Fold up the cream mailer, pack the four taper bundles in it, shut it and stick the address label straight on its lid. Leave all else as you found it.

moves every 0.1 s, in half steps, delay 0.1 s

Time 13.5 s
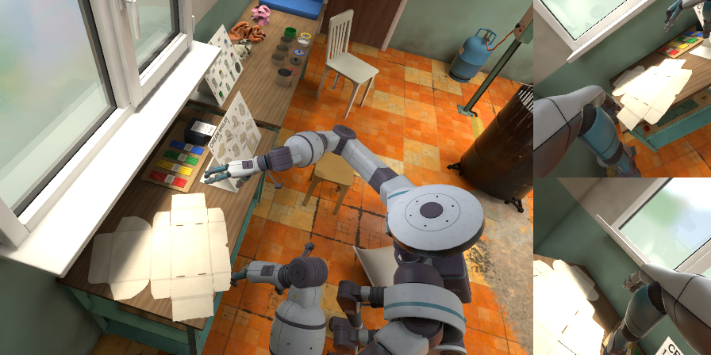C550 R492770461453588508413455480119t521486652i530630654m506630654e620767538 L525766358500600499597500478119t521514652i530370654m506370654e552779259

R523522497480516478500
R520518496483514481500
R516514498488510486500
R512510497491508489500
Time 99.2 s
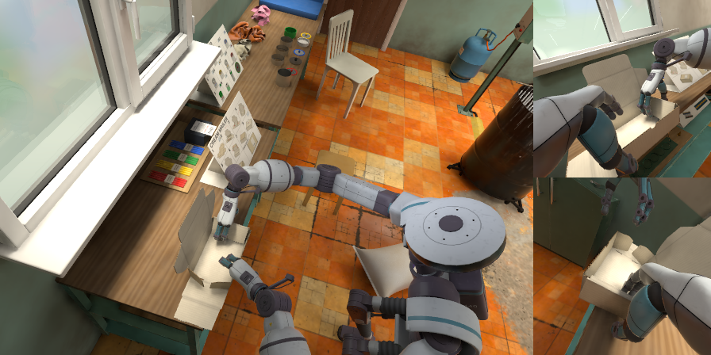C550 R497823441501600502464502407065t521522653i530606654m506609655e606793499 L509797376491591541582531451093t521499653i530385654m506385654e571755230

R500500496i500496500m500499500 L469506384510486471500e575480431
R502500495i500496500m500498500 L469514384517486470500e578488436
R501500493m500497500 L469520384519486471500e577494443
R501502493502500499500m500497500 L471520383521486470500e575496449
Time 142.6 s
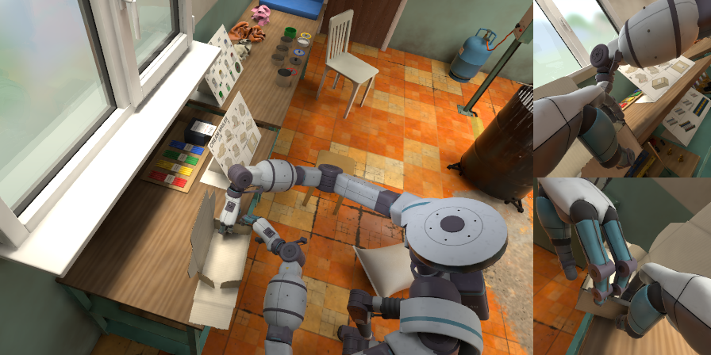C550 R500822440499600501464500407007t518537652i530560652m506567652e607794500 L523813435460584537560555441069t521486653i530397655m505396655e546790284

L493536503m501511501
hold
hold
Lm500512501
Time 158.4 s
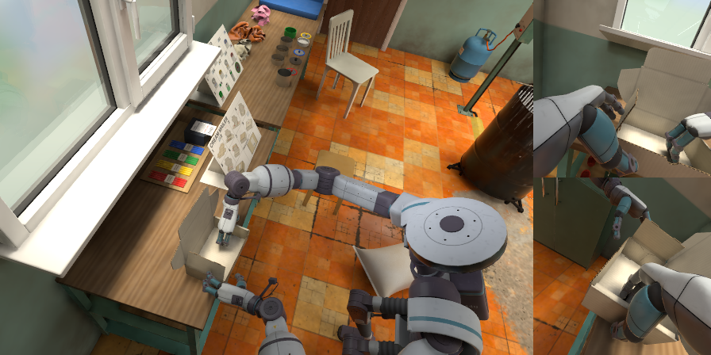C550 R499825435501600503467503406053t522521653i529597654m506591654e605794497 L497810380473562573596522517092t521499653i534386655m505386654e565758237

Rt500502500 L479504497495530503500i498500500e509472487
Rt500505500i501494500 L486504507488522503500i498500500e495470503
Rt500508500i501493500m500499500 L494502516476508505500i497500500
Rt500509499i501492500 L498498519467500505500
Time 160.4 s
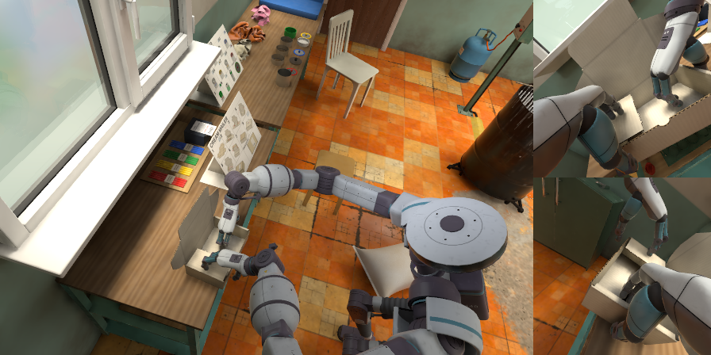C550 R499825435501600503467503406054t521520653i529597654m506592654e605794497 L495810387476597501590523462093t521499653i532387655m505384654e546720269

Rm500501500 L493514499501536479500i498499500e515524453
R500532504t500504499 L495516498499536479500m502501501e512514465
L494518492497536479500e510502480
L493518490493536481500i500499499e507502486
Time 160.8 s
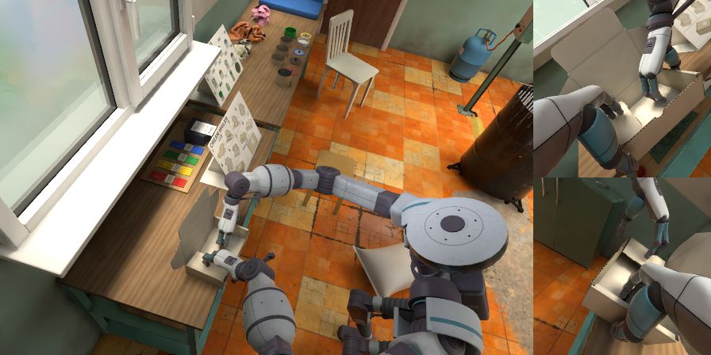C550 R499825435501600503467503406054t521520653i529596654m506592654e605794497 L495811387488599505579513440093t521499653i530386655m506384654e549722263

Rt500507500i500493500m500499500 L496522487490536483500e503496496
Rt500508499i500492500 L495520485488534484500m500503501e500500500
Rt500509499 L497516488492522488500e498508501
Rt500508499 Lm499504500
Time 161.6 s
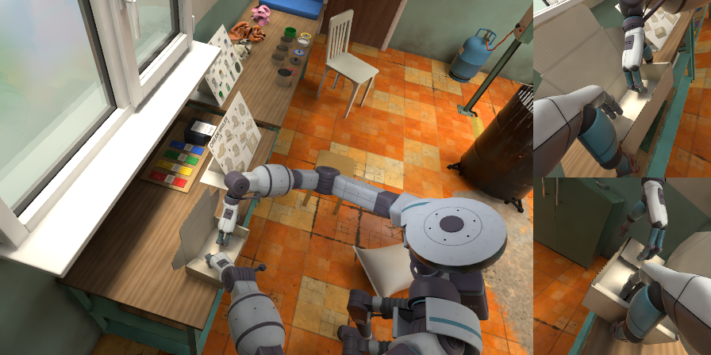C550 R499825435501600503467503406053t521521653i529597654m506591654e604794497 L495814384499600500562501421094t521499653i530385654m507384655e549723262

L498506496499510498500t500494500i500507500m499505500
L500504491499520498500i500507500
Rt500505500 L503504488499526498500t500495500i500507500m500505500
Rt500507500i501493500m500499500 L500502487499528498500t500495500i500507500m500505500
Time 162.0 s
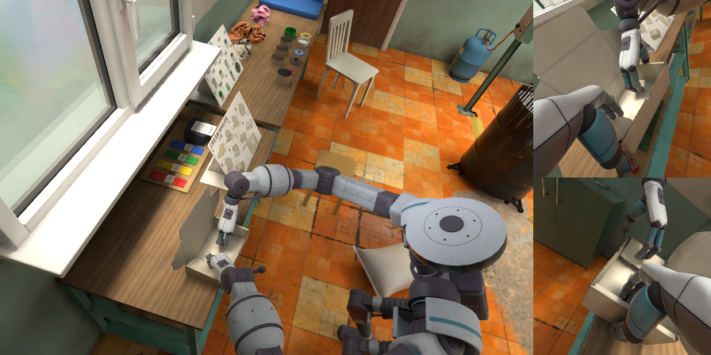C550 R499825435501600503467503406054t521520653i529596654m506592654e604794497 L496814383499600500554500416084t522494653i530392654m506386655e550725260

Rt500508499i501492500 L495504489499528498500t500495500i500506500m500505500e502516490
L489504490499530498500t500495500i500506500m500505500e499520494
Rt500507499i500493500 L484506490499532498500t500496500i500505500e497524495
Rt500506500 L482504491499532498500t500496500i500505500m500505500
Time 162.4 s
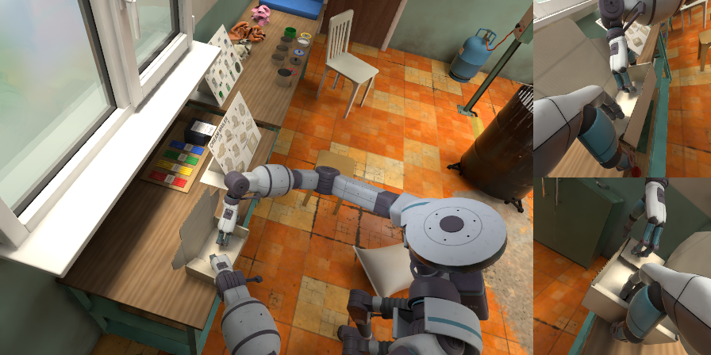C550 R499825435501600503467503406053t522521653i530597654m506591654e605794497 L495814380499600500536500407073t522488653i530400654m506388655e550729258

Rt500505500i500493500 L479506499499532498500t500496500i500505500
Rm500501500 L473506508501532497500t500496500i500504500m499500500
Ri501494500 L469508515501532497500t500496500i500504500
Rt500505499 L470508516500530500500t500496500i500504500m500498500e477526540
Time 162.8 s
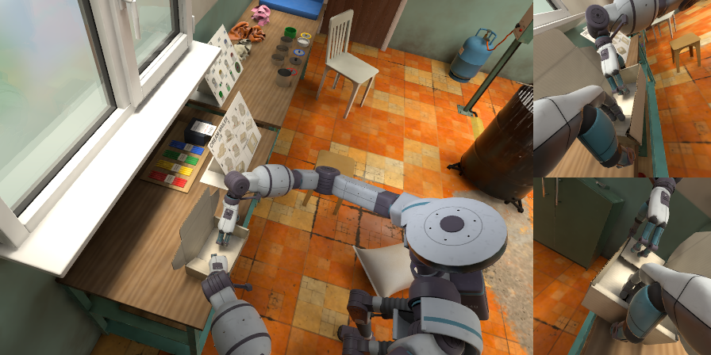C550 R499825435501600503467503406054t521520653i529596654m506592654e604794497 L492814380500600500513500401065t522483653i530406654m506390654e548736261

L469508519498530501500t500496500i500499500e477522544
L466508521500532500500t500497500e477522549
Rt500507499i500493500 L463510520499532498500t500497500e474526557
Rm500499500 L465510519500530500500t500497500
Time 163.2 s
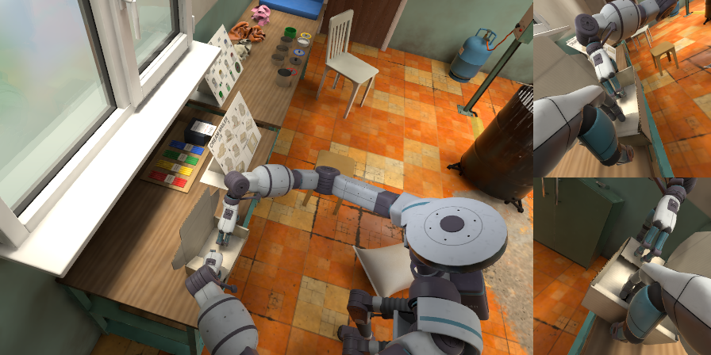C550 R499825435501600503467503406054t522520653i530596654m506592654e604794497 L486815384500600501491501400062t522479653i530405654m506389655e543741270

Rt500508499 L478508515500518500500t500497500i500499500
Lt500497500
L496504502
Lt500498500
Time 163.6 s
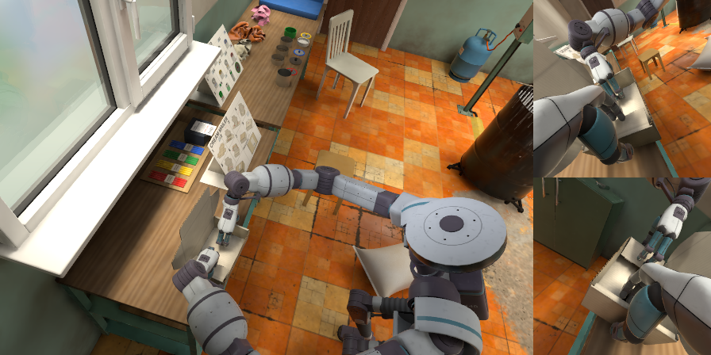C550 R499825435501600503467503406053t522520653i529596654m506591654e604794497 L483815386500600501480501402059t522476653i530404654m506389655e541743275

Lt500498500
Rt500506500
Lt499498500
hold
Ri500494500m500501500 Lt500498500
Rt500505499 L490510503498504501500t500498500
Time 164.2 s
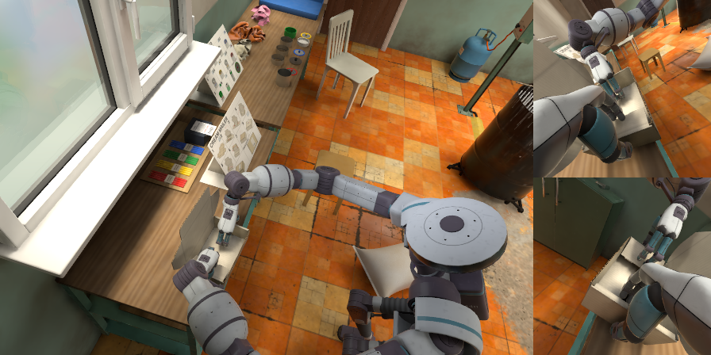C550 R499825435501600503467503406053t522520653i529596654m506591654e604794497 L483815386500600501480501402056t521473653i530404654m506389655e541743275

L480520505498508501500
L472528507499510498500t500498500i499500500
Rt500506500i501493500 L468532507499510498500
Rt500508500m500499500 L471528505500508500500
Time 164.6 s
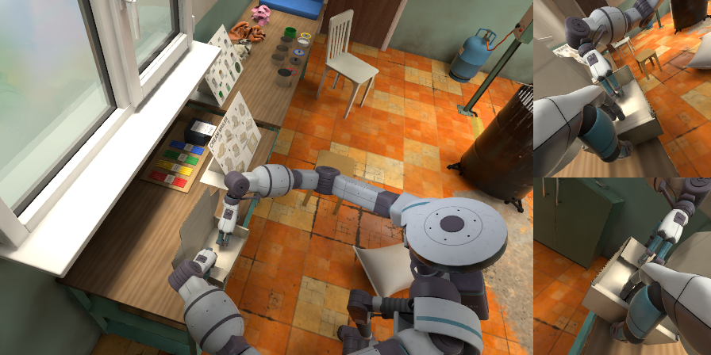C550 R499825435501600503467503406054t521520653i529596654m506592654e604794497 L478818386500600500474500403054t522471653i530403654m506389655e539747280

Ri501492500 L479522501t500498500i500500501
L486518498
Rt500506499i500493500 L487518495498500501500
Rt500505499m500501500 L488516494t500499500i500501500
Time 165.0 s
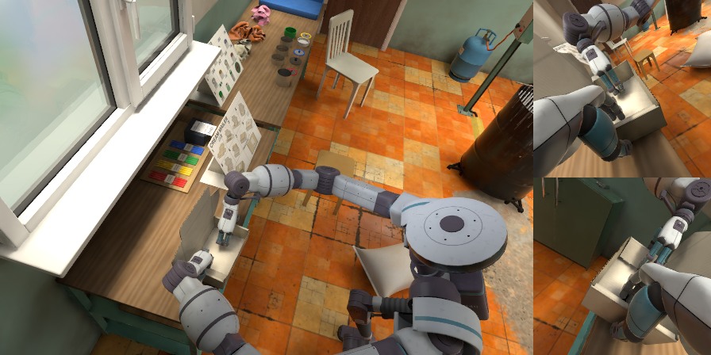C550 R499825435501600503467503406053t521521653i529596654m506591654e604794497 L476821386500600500472500404053t522469653i530402655m506389655e538749282

Ri500494500 L491512495t500499500
Rt500504499 L493508495e501492497
Rt500505499 L492506493t500499500
Rt500506500i501493500 L493504495i500501500
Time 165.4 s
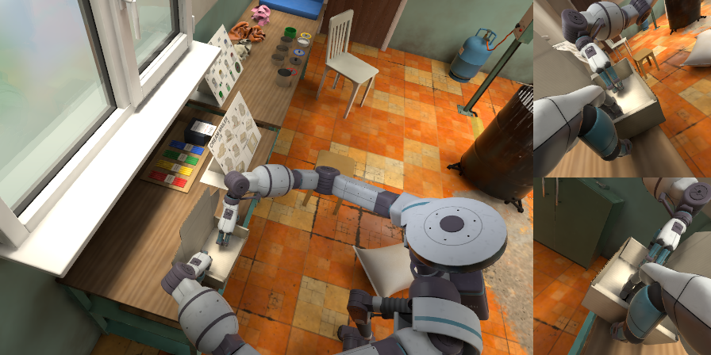C550 R499825435501600503467503406054t521520653i529596654m506592654e604794497 L475822385500600500472500404053t522468653i530401655m506389655e538749282

Rt500508500m500499500 L494502496t499499500i500501500
Rt500509499i500492500 Li499501500
Rt500508499i500492500 L495500498t500499500i499500499
Rt500507499i500493500 Lt500499500
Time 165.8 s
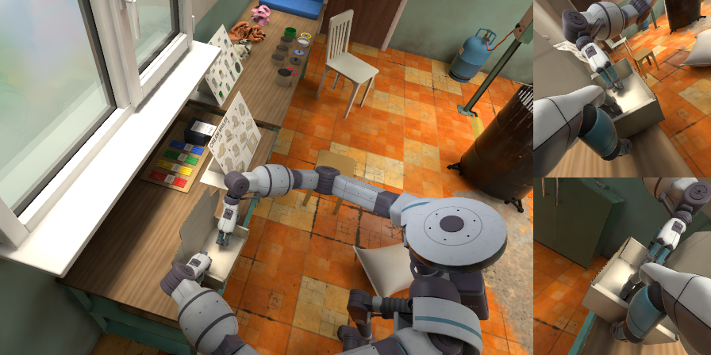C550 R499825435501600503467503406053t521521653i529597654m506591654e604794497 L475822384500600500472500404053t521467653i530398655m506389655e539749281

Rt500506499 L495502498t500499500i500500499
Rt500505499m500501500 Lt500499500i500501500
Rt500505500i500494500 Li500501500
Rt500505500 L496502500t500499500i500501500
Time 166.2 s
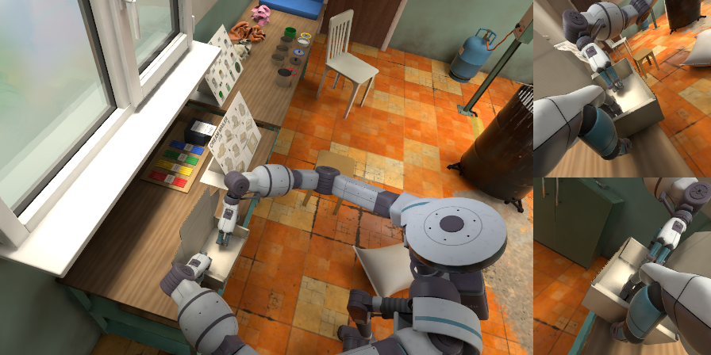C550 R499825435501600503467503406054t521520653i529596654m506592654e604794497 L474822383500600500472500404053t521466653i530396654m506389655e539748281

Li500501500
Rt500506499i501493500
Lt500499500i500501500
hold
Rt500507499m500499500 Lt500504500
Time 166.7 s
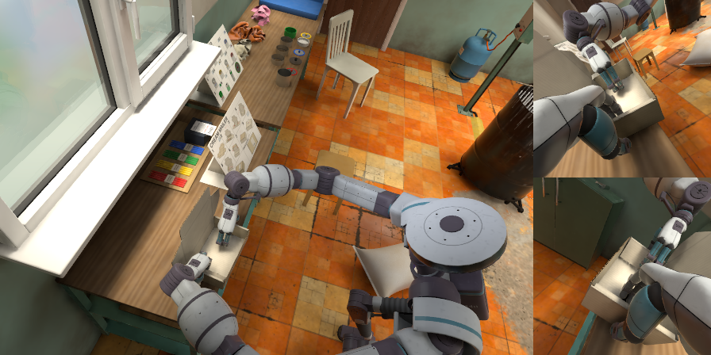C550 R499825435501600503467503406054t521520653i529596654m506592654e604794497 L474821383500600500472500404053t522465653i530394654m506389655e539748281

Lt500499499i500505500m500502500
Lt500498499
hold
Ri500493500
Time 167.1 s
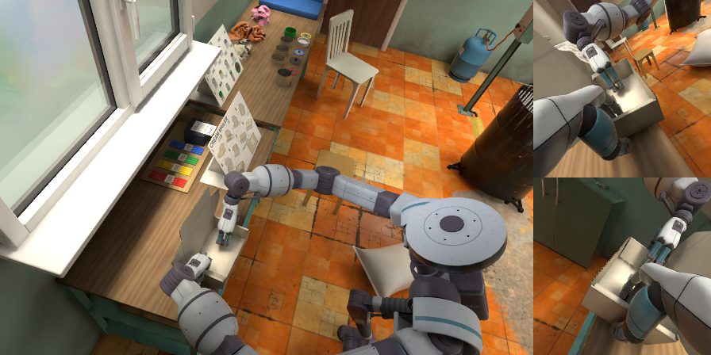C550 R499825435501600503467503406053t522520653i530596654m506591654e604794497 L474821383500600500472500404051t522464652i530395654m506391655e539748281

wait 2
Rt500506500
Rm500501500
hold
Ri500494500
Rt500505499
hold
Rt500506499
Rt500507499i501493500m500499500
Rt500508499
Ri500492500
hold
Rt500507500i500493500
hold
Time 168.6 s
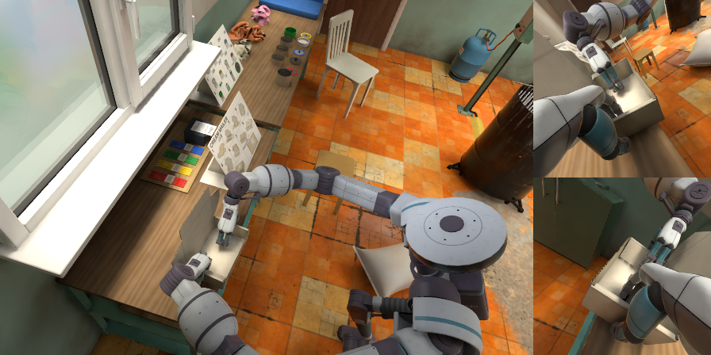C550 R499825435502600503467503406053t521520653i529596654m506591654e605794497 L474821383500600500472500404050t522464652i530396654m506391655e539748281

Rt500506500
Rm500501500
Rt500505499i501494500
hold
hold
hold
Rt500507499i500493500m500499500
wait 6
Rt500506500
Rm500501500
hold
hold
hold
hold
hold
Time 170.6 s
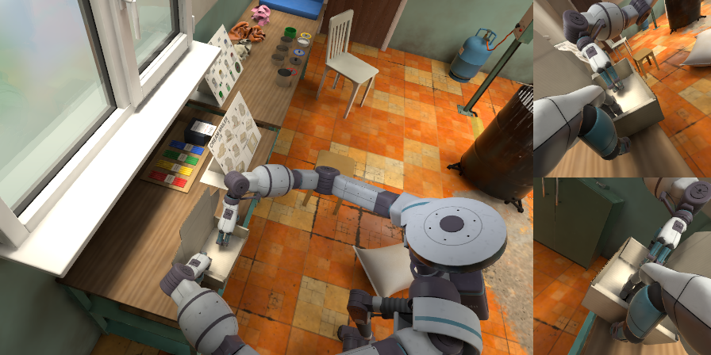C550 R499825435502600503467503406054t521520653i529596654m506592654e604794497 L474821383500600500472500404050t522464652i530396654m506391655e539748281

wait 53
Lt501486499
Lt502485499
Lt502485499
Lt502489498
hold
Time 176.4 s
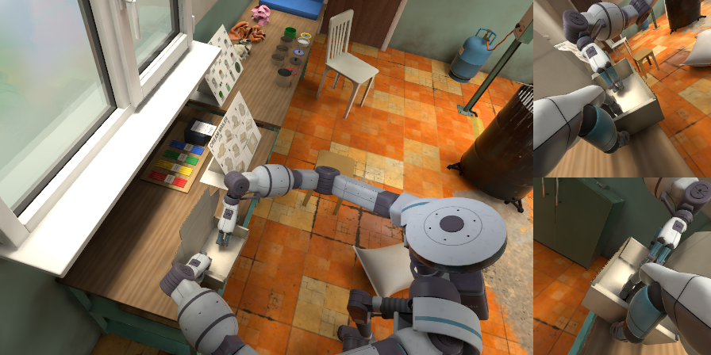C550 R499825435502600503467503406054t521520653i529596654m506592654e604794497 L474821383500600500472500404035t523449651i530396654m506391655e539748281

Lt502487495
Lt502485494
Lt502483493
Lt502483493
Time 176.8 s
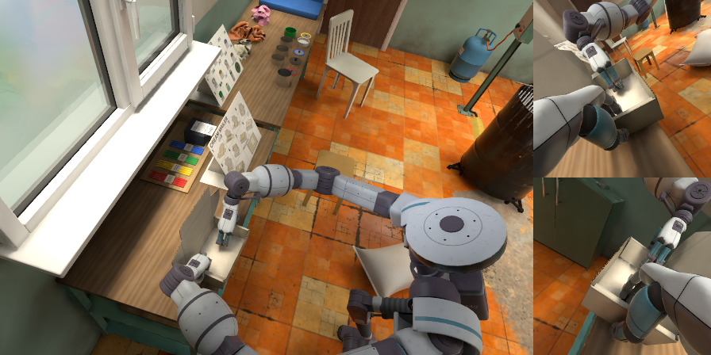C550 R499825435502600503467503406054t521520653i529596654m506592654e604794497 L474822383500600500472500404031t524444650i530396654m506391655e539748281

Lt501483493
Lt501485493
hold
Lt498502500i499508500m500508500
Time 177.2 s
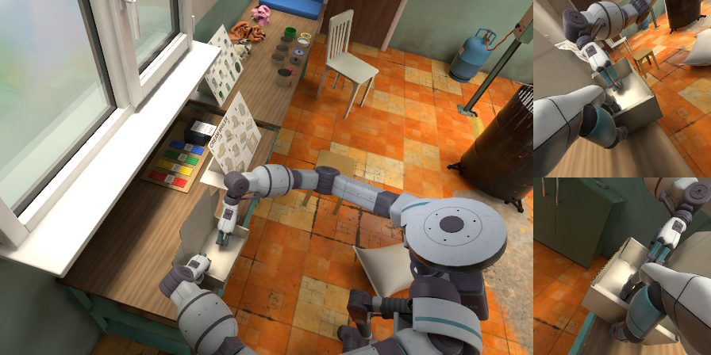C550 R499825435502600503467503406054t521520653i529596654m506592654e604794497 L474822382500600500472500404027t524441649i530396654m506391655e539748281

Li500510501m499510501
L500502509t498501499m498511501
Lt498497498i500507501m498514498
Lt499493497i500506500m498515497
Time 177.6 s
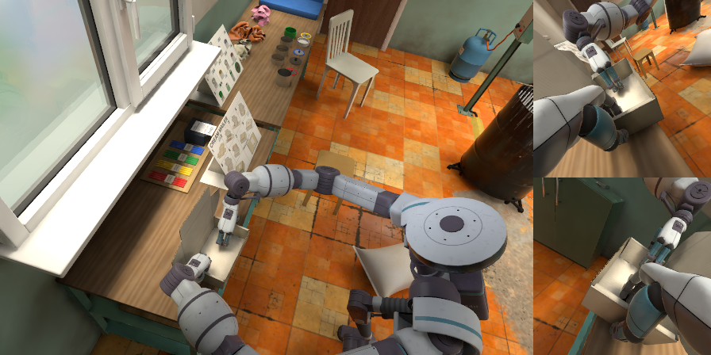C550 R499825435501600503467503406054t521520653i529596654m506592654e604794497 L474822383500600500472500404024t522447651i530404655m504402655e539748281

Lt500488495i500506500m499515496
Lt500483494i500506500m501515496
Ri500494500 Lt501479492i500507500
Lt502477490
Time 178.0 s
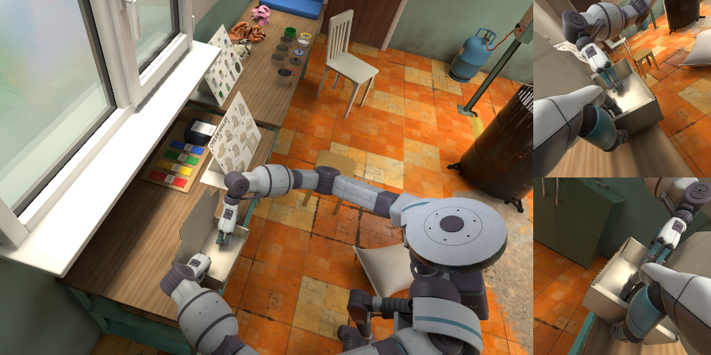C550 R499825435502600503467503406054t521520653i529596654m506592654e604794497 L474822383500600500472500404020t522446651i530407656m503406655e539748281

hold
Lt498495498
Lt499493497
Lt499489495
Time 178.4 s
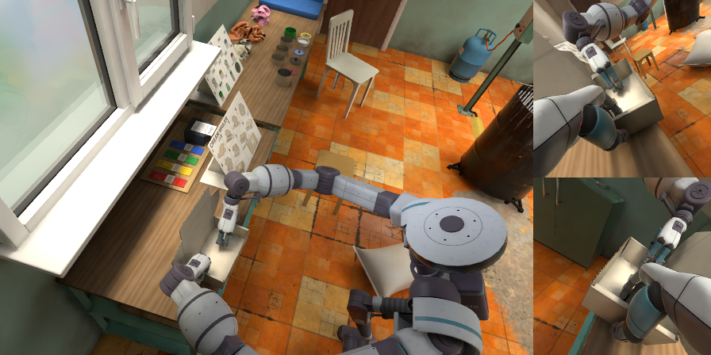C550 R499825435502600503467503406054t521520653i529596654m506592654e604794497 L475821383500600500472500404020t522448651i530408656m504407655e539749281

Lt500504501i500510498m502501500
L495504498504500498500t501492497i500517496m502505499
L494504496509500496500t502481492i499523494m502509498
L493504495511498495500t503475489i499523494m501510498
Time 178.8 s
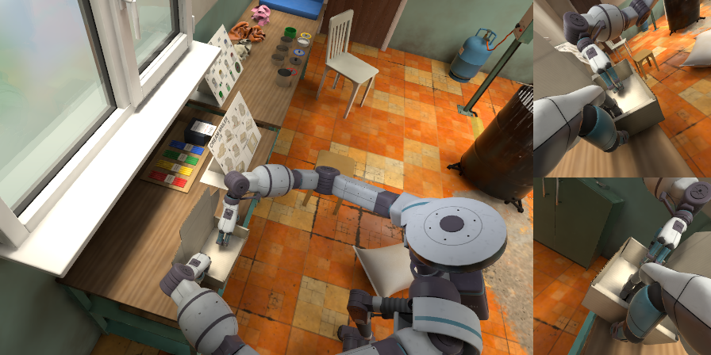C550 R499825435502600503467503406054t521520653i529597654m506592654e604794497 L475821384501600503472503404019t522449651i530411655m505408654e539750281

L493502495511498495500m500509497
L494500496511500495500
L495500498513500494500i500520494
L496498497513500494500t503480491m501505499
